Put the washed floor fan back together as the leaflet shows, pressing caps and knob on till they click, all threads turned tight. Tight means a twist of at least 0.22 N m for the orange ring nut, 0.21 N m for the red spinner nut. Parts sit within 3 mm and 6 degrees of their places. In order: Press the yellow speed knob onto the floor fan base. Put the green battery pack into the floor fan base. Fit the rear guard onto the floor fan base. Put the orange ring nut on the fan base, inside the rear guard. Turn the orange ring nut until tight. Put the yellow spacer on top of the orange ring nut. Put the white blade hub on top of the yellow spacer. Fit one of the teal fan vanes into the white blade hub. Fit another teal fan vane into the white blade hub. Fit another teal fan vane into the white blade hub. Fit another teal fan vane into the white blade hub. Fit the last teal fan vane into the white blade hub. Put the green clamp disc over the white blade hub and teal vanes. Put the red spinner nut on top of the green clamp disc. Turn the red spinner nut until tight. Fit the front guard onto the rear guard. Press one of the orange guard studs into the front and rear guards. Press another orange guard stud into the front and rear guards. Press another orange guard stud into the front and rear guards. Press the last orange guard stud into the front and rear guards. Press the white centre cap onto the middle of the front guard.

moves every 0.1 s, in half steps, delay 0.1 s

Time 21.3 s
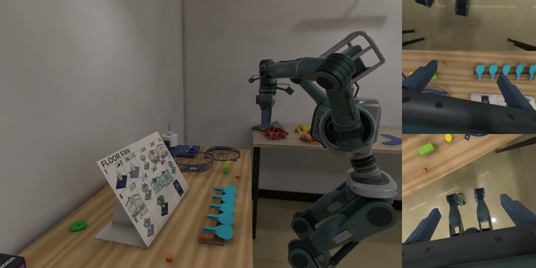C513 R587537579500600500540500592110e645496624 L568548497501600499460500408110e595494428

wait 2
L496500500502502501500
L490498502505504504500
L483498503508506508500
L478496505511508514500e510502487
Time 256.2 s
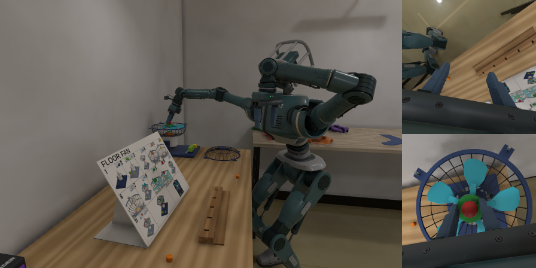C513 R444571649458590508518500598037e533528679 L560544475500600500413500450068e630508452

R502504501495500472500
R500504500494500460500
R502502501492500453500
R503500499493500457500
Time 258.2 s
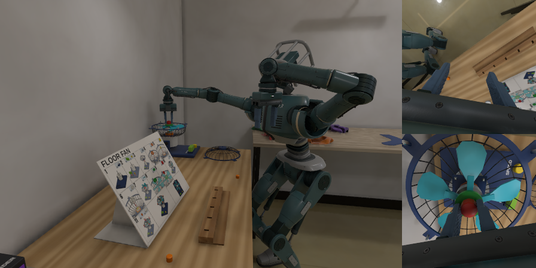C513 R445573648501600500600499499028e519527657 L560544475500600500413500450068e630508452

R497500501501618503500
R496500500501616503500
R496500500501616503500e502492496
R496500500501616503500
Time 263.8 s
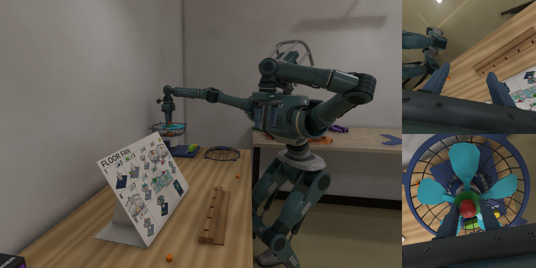C513 R445572649500600500523500597036e519528657 L560544475500600500413500450068e630508452

R501500503
R501500503500504500500
R501500503500542500500
R501500503500588500500
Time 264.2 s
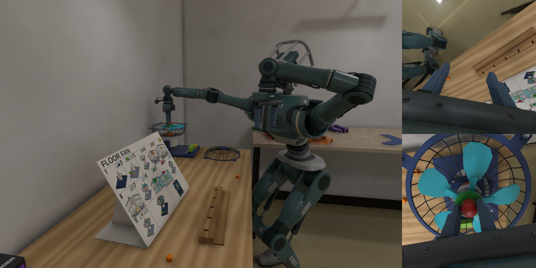C513 R445572648500600500511500599029e519528657 L560544475500600500413500450068e630508452

R501500503500614500500e502490496
R501500503500622500500
R501500503500620500500
R499500502500620500500
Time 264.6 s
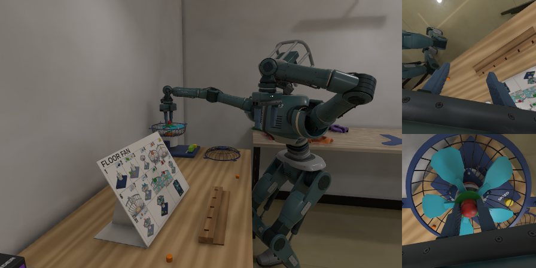C513 R445572649501600500575500566029e519527657 L560544475500600500413500450068e630508452

R499500502501620503500
R499500502501620503500
R497500501502620501500
R497500501501620503500
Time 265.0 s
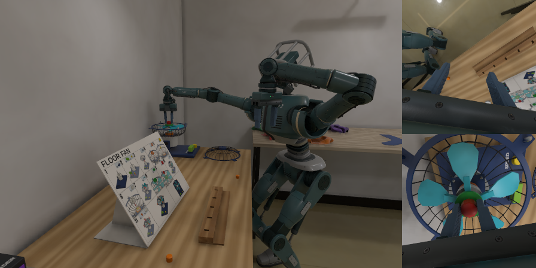C513 R445573649501600500598499483029e519527657 L560544475500600500413500450068e630508452

R497500501501620503500
R497500501501620503500
R495500502501620503500
R495500502501620503500
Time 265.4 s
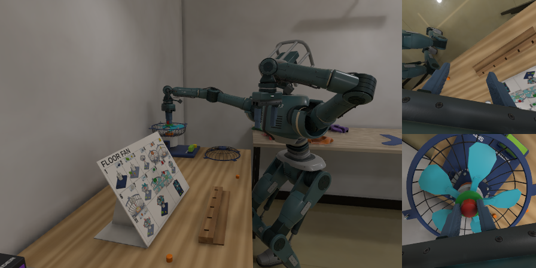C513 R446573649501600500549499413029e519527657 L560544475500600500413500450068e630508452

R494500504503620503500e501490498
R494500504504620502500
R494500504504622502500
R496500505504620502500
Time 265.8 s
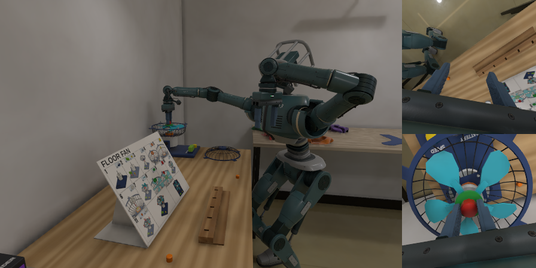C513 R446573648501600499463500407029e519526656 L560544475500600500413500450068e630507452

R495500507504620502500
R495500507504620502500
R497500507504620502500
R497500507504622502500
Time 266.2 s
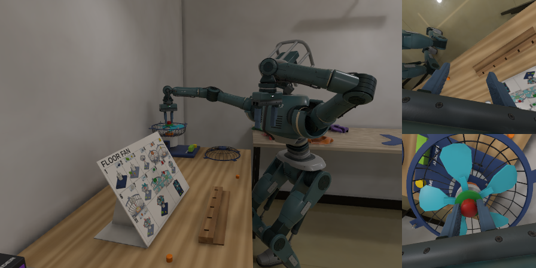C513 R445573648501600499402501481029e519525656 L560544475500600500413500450068e630508452

R497500507502620501500e502492496
R498500505502622501500e502492496
R499500506502622501500
R499500506502616501500
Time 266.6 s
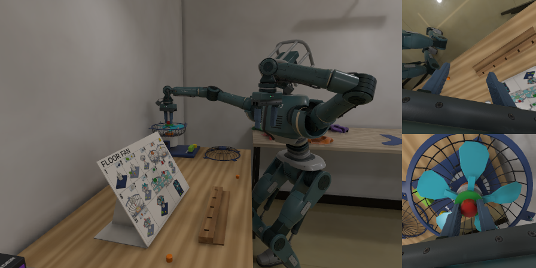C513 R445573648501600499417501556029e519524656 L560544475500600500413500450068e630507452

R499500506503580499500
R499500506503534499500
hold
hold
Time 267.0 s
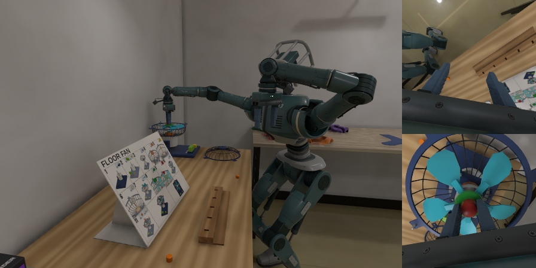C513 R445573648501600499461501592029e519524655 L560544475500600500413500450068e630507452

R500500500500500500500
hold
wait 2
R499500502500500500510
R499500502500500500508
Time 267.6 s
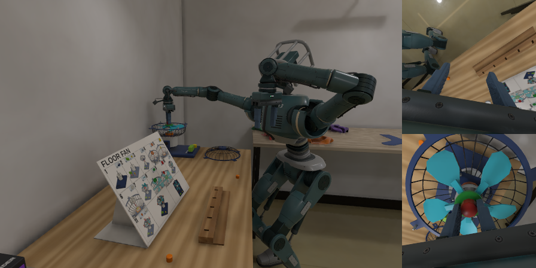C513 R445573648501600499462501593029e519524655 L560544475500600500413500450068e630507452

R500500500500498500500
R502500501502470501500
R501500503502426501500
R501500503500398500500
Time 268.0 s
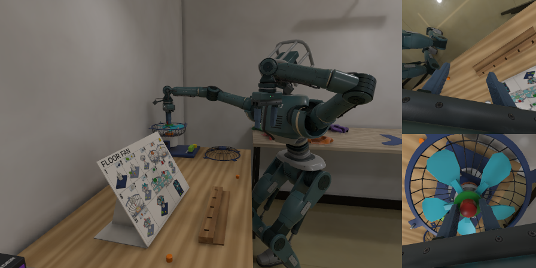C513 R445573648500600500454500589037e519524656 L560544475500600500413500450068e630507452

R501500503501392498500
R500500500500390500500
R501498498500388500500
R500498500500390500500
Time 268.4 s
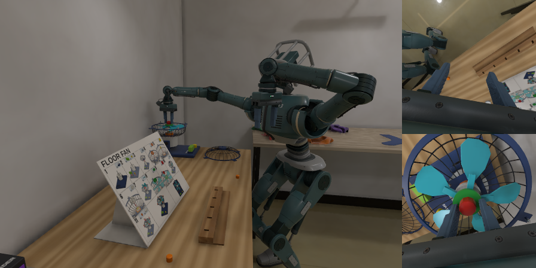C513 R445573649500600500405500531037e519525657 L560544475500600500413500450068e630507452

R500500500500390500500
R500502500500390500500
R500500500501390498500
R500500500501390498500
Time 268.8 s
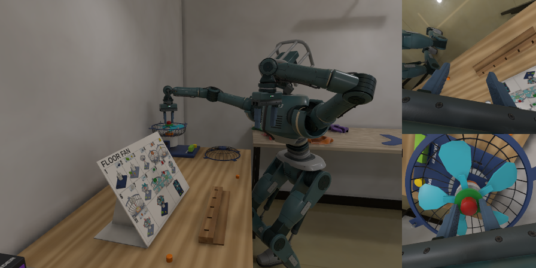C513 R445573649500600500413500451037e519526657 L560544475500600500413500450068e630507452

R500500500500390500500
R500500500500390500500
R500500500500390500500e500496500
R500500500500388500500
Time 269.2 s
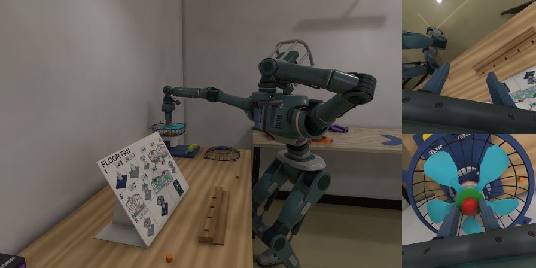C513 R445573649500600500476500403037e519527657 L560544475500600500413500450068e630507452

R500498500499390497500
R500500500501390498500
R500500500500390500500
R500500500498388499500
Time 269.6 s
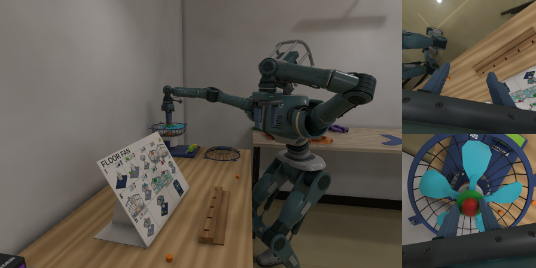C513 R445573649501600500555500416037e519527657 L560544475500600500413500450068e630508452

R500500500498390499500
R500500500500390500500
R502500501500390500500
R502500501500390500500
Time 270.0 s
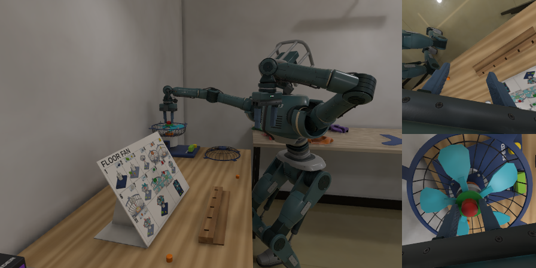C513 R445572649500600500599500484037e519528658 L560544475500600500413500450068e630508452

R500500500501390498500
R500500500501390498500
R501500498500388500500e500492500
R500500500500390500500
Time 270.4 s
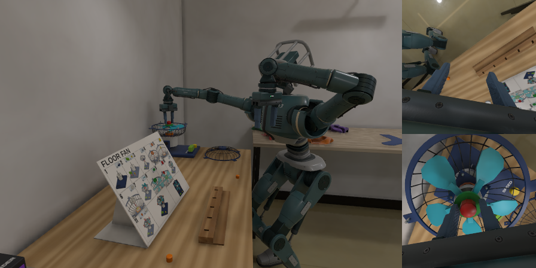C513 R445573649501600500573500569037e519528658 L560544475500600500413500450068e630508452

R500498500500390500463
R500500500498418499500
R500500500501460498500
hold
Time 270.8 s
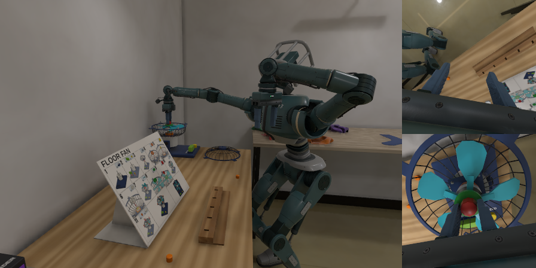C513 R445572648500600499514500599029e519528657 L560544475500600500413500450068e630508452

hold
R501500503500532500500
R500502504500580500500
R500502504500610500500
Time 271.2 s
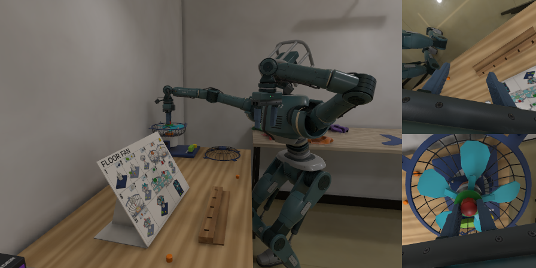C513 R445572648500600500528500596029e519528657 L560544475500600500413500450068e630508452

R500502504502620501500
R501502503502622501500
R501502503500622500500
R500502504500620500500
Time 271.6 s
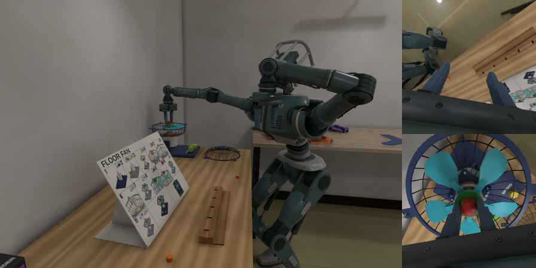C513 R445572648500600500587500550029e519528657 L560544475500600500413500450068e630508452

R500502504502622501500
R500502504502620501500
R500502504502622501500e504492502
R500502504502622501500
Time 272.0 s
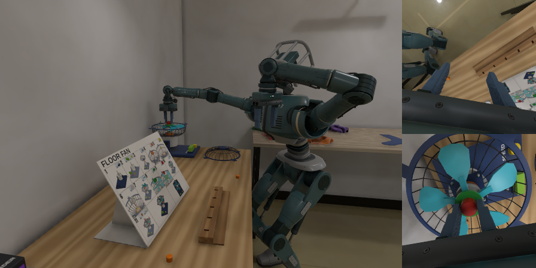C513 R445572648501600500594499465029e519528657 L560544475500600500413500450068e630508452

R500502504502622501500
R500502504502624501500
R500502504502622501500
R500502504502620501500
